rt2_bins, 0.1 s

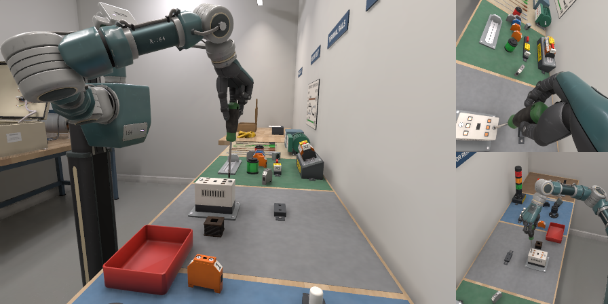R 514 -123 272, 0 3 -100, 21 98 3, 24, tips 15 26 124, 23 63 124, 6 67 125, -10 43 56, -22 42 51. Base. Camera 713 -770 302, -30 94 -19, 95 30 0

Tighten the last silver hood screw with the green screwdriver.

0 128 129 129 129 129 160 232 128 128 128 128 128 128 128 128 128 128 128 128 128 128 128 128 128 128
